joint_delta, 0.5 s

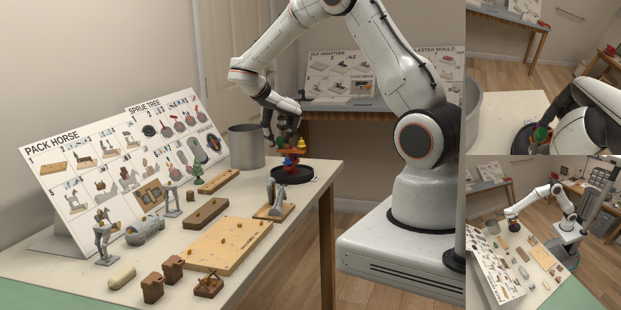R joints 12 29 93 -68 77 110, 625 -285 947, 18 -14 -97, -45 -89 4, 16, tips 21 41 177, 22 93 178, 10 63 90, -14 60 81, -32 59 73. Torso joints 497. Base. Camera -245 974 1341, 62 -73 -27, -77 -63 -8

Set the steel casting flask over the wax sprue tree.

R500494497500508490508t500493500i500506500m499497513r500497512l502497511 B500500500
